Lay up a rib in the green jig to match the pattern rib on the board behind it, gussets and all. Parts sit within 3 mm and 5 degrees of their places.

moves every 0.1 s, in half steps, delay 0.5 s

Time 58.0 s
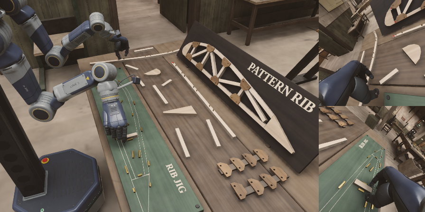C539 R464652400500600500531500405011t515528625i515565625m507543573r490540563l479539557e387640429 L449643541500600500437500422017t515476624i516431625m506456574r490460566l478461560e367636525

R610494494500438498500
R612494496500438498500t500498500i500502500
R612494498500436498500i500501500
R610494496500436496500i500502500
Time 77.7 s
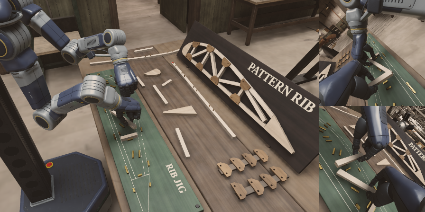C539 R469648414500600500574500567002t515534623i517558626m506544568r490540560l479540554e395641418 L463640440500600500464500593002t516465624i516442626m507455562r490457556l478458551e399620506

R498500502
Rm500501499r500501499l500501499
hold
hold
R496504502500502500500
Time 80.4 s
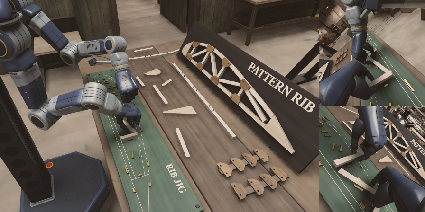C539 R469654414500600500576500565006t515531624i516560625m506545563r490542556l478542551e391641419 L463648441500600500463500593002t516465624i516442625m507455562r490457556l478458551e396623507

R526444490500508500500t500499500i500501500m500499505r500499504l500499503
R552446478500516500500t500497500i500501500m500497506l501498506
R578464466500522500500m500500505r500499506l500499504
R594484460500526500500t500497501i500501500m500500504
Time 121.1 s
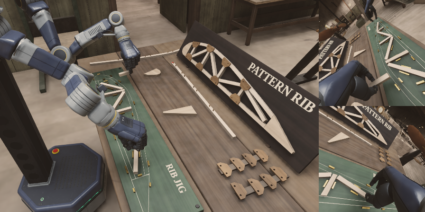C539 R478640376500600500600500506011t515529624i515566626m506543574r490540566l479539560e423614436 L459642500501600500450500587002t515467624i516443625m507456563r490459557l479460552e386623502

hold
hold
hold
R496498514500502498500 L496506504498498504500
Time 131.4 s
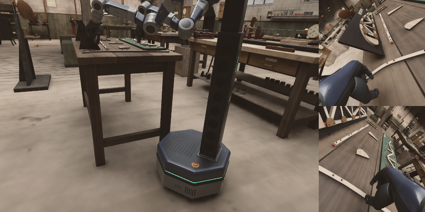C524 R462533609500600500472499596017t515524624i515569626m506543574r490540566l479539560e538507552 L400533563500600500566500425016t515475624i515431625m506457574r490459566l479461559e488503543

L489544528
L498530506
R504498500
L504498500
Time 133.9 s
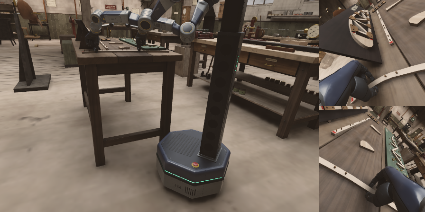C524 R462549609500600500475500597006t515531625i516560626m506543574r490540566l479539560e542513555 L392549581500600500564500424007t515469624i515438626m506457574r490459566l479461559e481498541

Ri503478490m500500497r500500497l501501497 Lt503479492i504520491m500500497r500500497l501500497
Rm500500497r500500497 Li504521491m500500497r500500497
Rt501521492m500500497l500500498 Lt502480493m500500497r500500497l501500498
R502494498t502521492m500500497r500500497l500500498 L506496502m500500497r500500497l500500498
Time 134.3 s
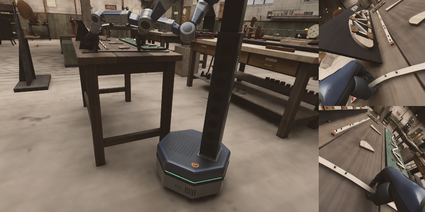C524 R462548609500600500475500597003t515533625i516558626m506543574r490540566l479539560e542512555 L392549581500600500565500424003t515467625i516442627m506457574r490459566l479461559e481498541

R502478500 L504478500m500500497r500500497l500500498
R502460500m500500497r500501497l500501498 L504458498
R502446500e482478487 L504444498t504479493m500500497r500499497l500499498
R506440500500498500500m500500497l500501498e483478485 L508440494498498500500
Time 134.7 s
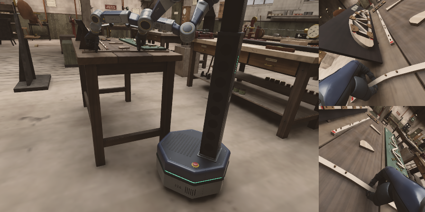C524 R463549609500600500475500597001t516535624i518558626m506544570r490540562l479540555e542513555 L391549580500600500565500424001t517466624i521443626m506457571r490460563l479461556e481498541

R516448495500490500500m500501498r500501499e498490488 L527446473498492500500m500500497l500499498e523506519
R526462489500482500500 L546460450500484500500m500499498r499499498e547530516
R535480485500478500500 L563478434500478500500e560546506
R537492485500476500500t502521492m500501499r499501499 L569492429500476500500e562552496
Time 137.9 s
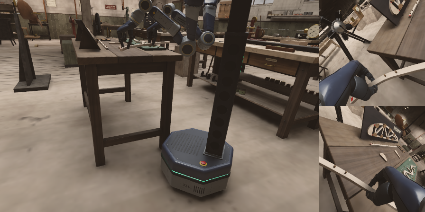C524 R487533590500600500416500554002t516535624i518558626m506545563r490543556l478541551e573523562 L455533520500600500599500487002t515466624i516443625m506455563r490457556l478458550e539528521

B470453579
B469452580
B469452581
B469453581
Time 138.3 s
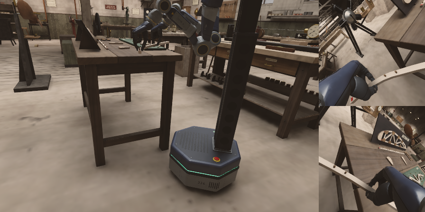C524 R495533582500600500407500537002t517535624i518558626m506545563r490543556l478541551e584523571 L477533508500600500600500507002t515466624i516443625m506455563r490457556l478458550e558528525

B470454579
B471455575
B472458571
B474461567
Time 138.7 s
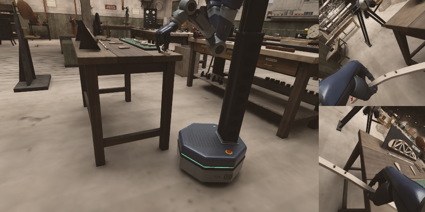C524 R507533576500600500401500514002t517535624i518558626m506545563r490543556l478541551e596523586 L507533499500600500595500531002t515466624i516443625m506455563r490457556l478458550e582528535

B477465561
B479469554
B481473546
Lt506480493i504520492 B484478538
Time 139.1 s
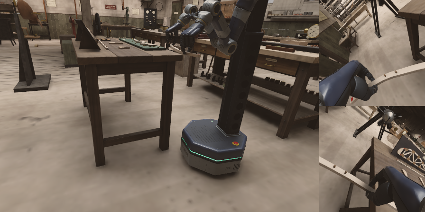C524 R518533572500600500400500493002t517535624i518558626m506545563r490543556l478541551e604523602 L534533497500600500587500550002t515466624i516443625m506455563r490457556l478458550e602528550

Rt505521492i502477490 B488483529
Li500522490 B492489520
Li492524488 B496494510
Ri504478491 B499497503
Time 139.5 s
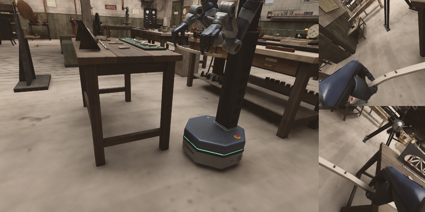C524 R529533571500600500404500473002t517535624i518558626m506545563r490543556l478541551e607523617 L560533501500600500575500566002t515466624i516443625m506455563r490457556l478458550e615528565

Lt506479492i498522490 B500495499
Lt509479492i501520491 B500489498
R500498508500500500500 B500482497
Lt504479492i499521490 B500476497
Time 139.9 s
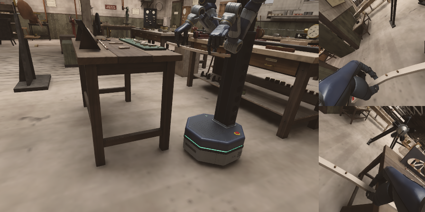C524 R534533572500600500406500465002t516535624i516557626m506545563r490543556l478541551e607523624 L570533504500600500569500572002t517466624i524443626m506455563r490457556l478458550e621528573

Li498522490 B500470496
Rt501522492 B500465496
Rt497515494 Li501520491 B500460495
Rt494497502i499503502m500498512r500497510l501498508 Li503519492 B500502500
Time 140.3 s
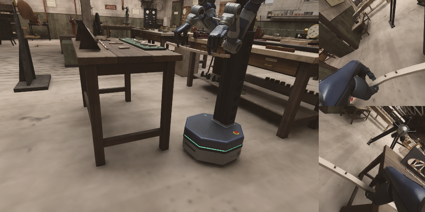C524 R533533573500600500406500465002t519534624i516557626m506545563r490543556l478541551e606523626 L568533506500600501569500572002t520466624i522443626m506455563r490457556l478458550e619528576

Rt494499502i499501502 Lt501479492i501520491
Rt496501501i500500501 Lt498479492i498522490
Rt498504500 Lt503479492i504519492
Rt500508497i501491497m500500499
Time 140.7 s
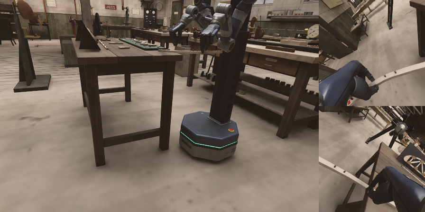C524 R525533587500600500406500466000t521541622i517550623m506545563r490543556l478541551e600523638 L560533519500600500570500571002t519466624i516443625m506455563r490457556l478458550e613528586

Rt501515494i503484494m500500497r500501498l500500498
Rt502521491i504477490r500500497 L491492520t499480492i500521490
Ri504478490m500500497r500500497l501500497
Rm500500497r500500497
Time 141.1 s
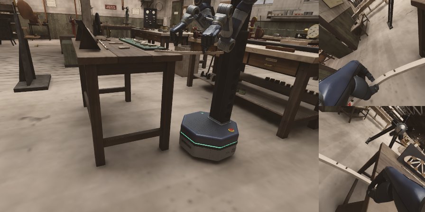C524 R528533581499600501406500465000t516540625i516552626m506543574r490540565l479539559e601523637 L564534514499600501570500572002t519466624i516443625m506455563r490457556l478458550e612528586

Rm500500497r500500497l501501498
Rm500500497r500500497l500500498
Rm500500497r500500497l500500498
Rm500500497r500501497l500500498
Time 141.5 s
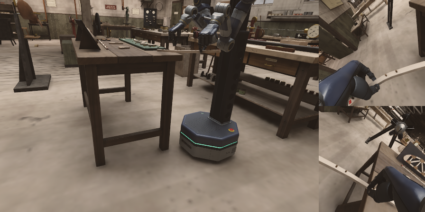C524 R525533587500600500406500466000t515542624i518550625m506543572r490540563l479539557e600524637 L560532519500600499570500571002t521466624i521443626m506455563r490457556l478458550e613528586

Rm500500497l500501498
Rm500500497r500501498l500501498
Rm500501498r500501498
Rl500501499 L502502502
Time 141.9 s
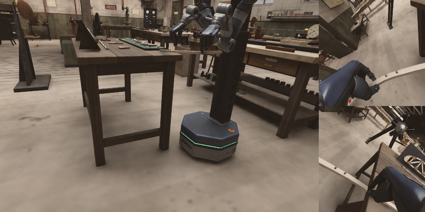C524 R526533585500600500406500466000t515542624i517550625m506543568r490540560l479540554e600523637 L561533517500600500570500571002t521466624i521444626m506455563r490457556l478458550e613528586

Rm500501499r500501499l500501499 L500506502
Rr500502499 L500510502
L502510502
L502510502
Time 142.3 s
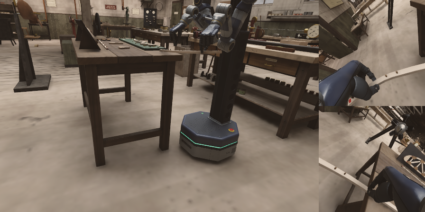C524 R526533585500600500406500466000t515542624i517550625m506544564r490541557l478541552e600523637 L561533517500600500570500571002t521466624i521444626m506455563r490457556l478458550e613528586

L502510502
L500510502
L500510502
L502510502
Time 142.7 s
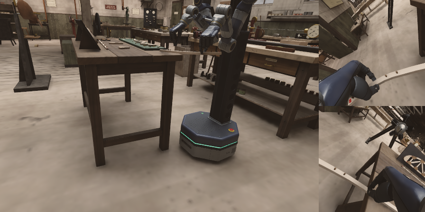C524 R526533585500600500406500466000t515542624i517550625m506545563r490543556l478542551e600523637 L561535517500600500570500571002t521466624i521444626m506455563r490457556l478458550e615529586

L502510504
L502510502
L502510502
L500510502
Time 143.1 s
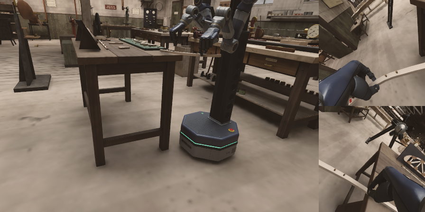C524 R526533585500600500406500466000t515542624i517550625m506545563r490543556l478542551e600523637 L561537517500600500570500571002t521466624i521444626m506455563r490457556l478458550e618530585

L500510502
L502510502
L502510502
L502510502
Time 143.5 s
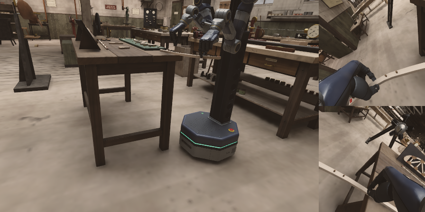C524 R526533585500600500406500466000t515542624i517550625m506545563r490543556l478542551e600523637 L561540517500600500570500571002t521466624i521444626m506455563r490457556l478458550e622530584

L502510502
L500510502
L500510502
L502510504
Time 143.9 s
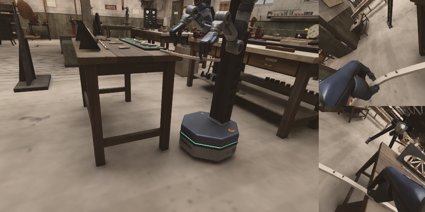C524 R526533585500600500406500466000t515542624i517550625m506545563r490543556l478542551e600523637 L561542517500600500570500571002t521466624i521444626m506455563r490457556l478458550e626531582

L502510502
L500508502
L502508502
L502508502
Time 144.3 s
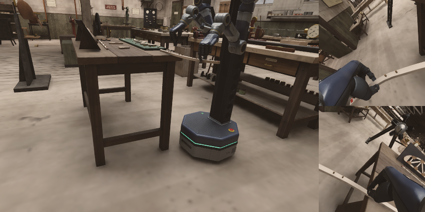C524 R526533585500600500406500466000t515542624i517550625m506545563r490543556l478542551e600523637 L561545517500600500570500571002t521466624i521444626m506455563r490457556l478458550e630531580

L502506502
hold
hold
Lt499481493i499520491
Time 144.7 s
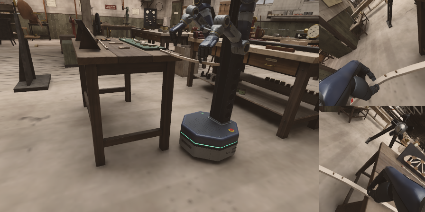C524 R526533585500600500406500466000t515542624i517550625m506545563r490543556l478542551e600523637 L561547517500600500570500571002t520466624i521443626m506455563r490457556l478458550e635532577

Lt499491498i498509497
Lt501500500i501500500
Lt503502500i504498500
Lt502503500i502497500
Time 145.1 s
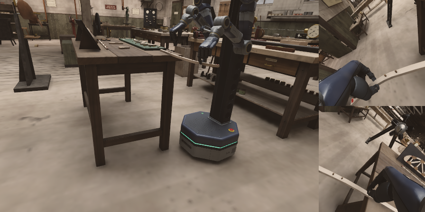C524 R526533585500600500406500466000t515542624i517550625m506545563r490543556l478542551e600523637 L561548517500600500570500571002t520466624i521444626m506455563r490457556l478458550e637532575

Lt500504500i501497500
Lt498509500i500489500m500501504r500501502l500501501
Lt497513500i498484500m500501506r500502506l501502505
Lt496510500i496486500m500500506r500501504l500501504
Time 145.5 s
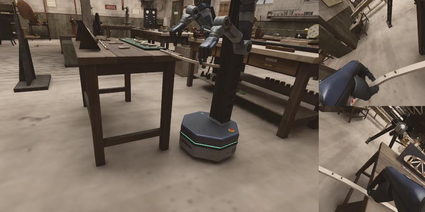C524 R526533585500600500406500466000t515542624i517550625m506545563r490543556l478542551e600523637 L561548517500600500570500571005t519468625i519442626m506455563r490457556l478458550e637532575

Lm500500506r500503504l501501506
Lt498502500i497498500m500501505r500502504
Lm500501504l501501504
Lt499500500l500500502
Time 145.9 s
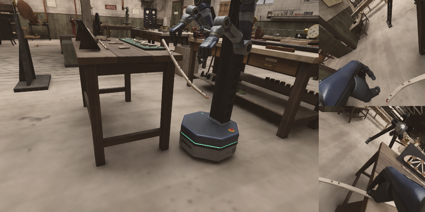C524 R526533585500600500406500466000t515542624i517550625m506545563r490543556l478542551e600523637 L561548517500600500570500571015t519475625i520434626m506455565r490457557l478459551e637532575

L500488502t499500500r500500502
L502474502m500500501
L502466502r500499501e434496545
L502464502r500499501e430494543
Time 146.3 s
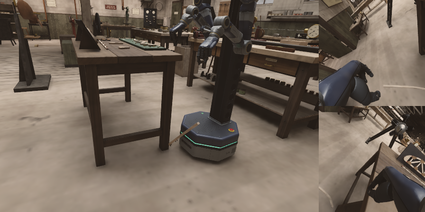C524 R526533585500600500406500466000t515542624i517550625m506545563r490543556l478542551e600523637 L561548517500600500570500571028t516483625i516424626m506456572r490461563l479461558e637532575

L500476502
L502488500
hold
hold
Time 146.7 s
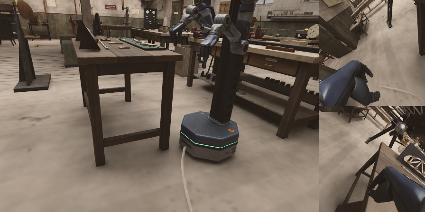C524 R526533585500600500406500466000t515542624i517550625m506545563r490543556l478542551e600523637 L561545517500600500570500571028t515483625i515424626m506456574r490461565l479461559e633532578

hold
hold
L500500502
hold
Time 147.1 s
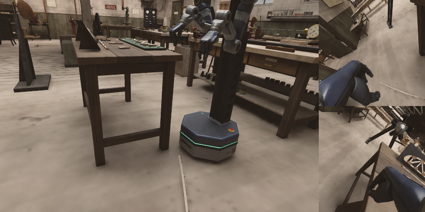C524 R526533585500600500406500466000t515542624i517550625m506545563r490543556l478542551e600523637 L561541517500600500570500571028t515483625i515424626m506456574r490460566l479461559e623531584

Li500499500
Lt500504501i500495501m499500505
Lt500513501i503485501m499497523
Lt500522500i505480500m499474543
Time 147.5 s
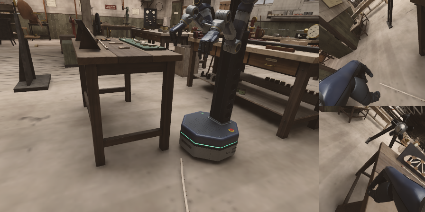C524 R526533585500600500406500466000t515542624i517550625m506545563r490543556l478542551e600523637 L561541517500600500570500571028t515483625i515424626m506456574r490460566l479461559e623531584

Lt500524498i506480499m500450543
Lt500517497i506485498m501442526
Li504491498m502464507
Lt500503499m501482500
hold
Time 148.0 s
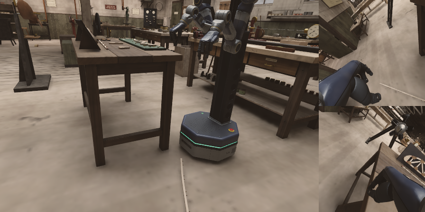C524 R526533585500600500406500466000t515542624i517550625m506545563r490543556l478542551e600523637 L561541517500600500570500571041t515491626i517414627m506456590r490460566l479461559e623531584

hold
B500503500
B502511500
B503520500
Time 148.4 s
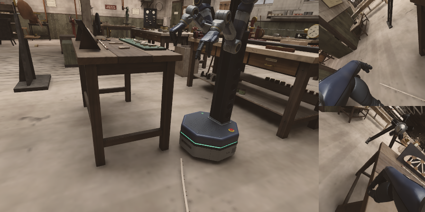C524 R526533585500600500406500466000t515542624i517550625m506545563r490543556l478542551e600523637 L561541517500600500570500571096t515511623i524395625m506398625r490460566l479461559e623531584

B504530500
B505538500
B507545500
B507551500
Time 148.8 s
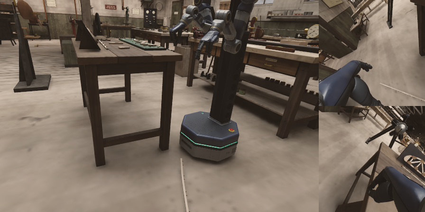C524 R526533585500600500406500466000t515542624i517550625m506545563r490543556l478542551e600523637 L562541516500600500570500571096t515512623i524394624m506394625r490460566l479461559e623531583

B508557500
B508561500
B509563500
B509564500
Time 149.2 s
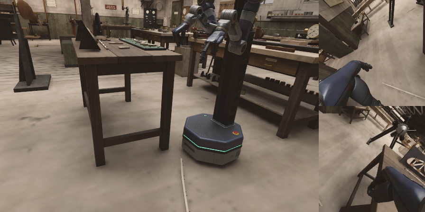C524 R530533574500600500406500466000t515542624i517550625m506545563r490543556l478542551e605523625 L566541506500600500570500571096t515512623i524394624m506394625r490460566l479461559e628531572

B509564500
B509562500
B508559500
B508555500
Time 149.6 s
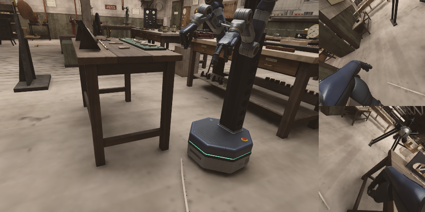C524 R540533551500600500406500466000t515542624i517550625m506545563r490543556l478542551e614523603 L575541483500600500570500571096t515512623i524394624m506394625r490460566l479461559e637531550

B507550500
B506543501
B505535501
B504527500
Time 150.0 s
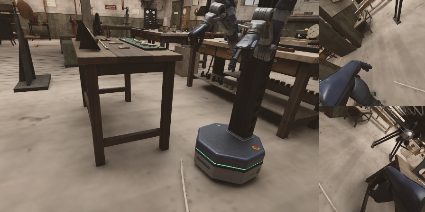C524 R552533521500600500406500466000t515542624i517550625m506545563r490543556l478542551e625523577 L587541453500600500570500571096t515512623i524394624m506394625r490460566l479461559e648531524

B502518500
B501508500
hold
hold
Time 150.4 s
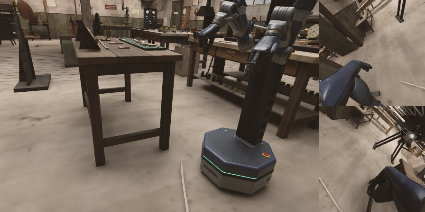C524 R560533502500600500406500466000t515542624i517550625m506545563r490543556l478542551e634523556 L596541434500600500570500571096t515512623i524394624m506394625r490460566l479461559e656531503

hold
hold
hold
hold
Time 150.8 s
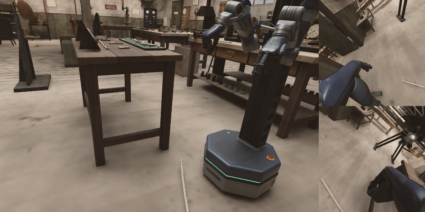C524 R563533496500600500406500466000t515542624i517550625m506545563r490543556l478542551e637524549 L598541428500600500570500571096t515512623i524394624m506394625r490460566l479461559e660531495

hold
hold
hold
R502504502 L502504502e498504500
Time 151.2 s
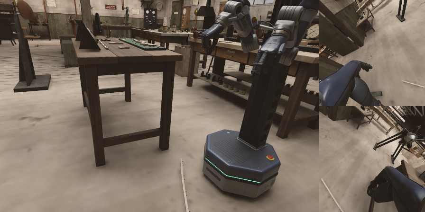C524 R562533496500600500406500466000t515542624i517550625m506545563r490543556l478542551e637523549 L598541428500600500570500571096t515512623i524394624m506394625r490460566l479461559e659531495

R502510502 L502510502e498510500
R500516502e500516498 L502516502e498518500
R500522502e500522498 L500522502e498524500
R502528502e500530498 L500528502e496530502
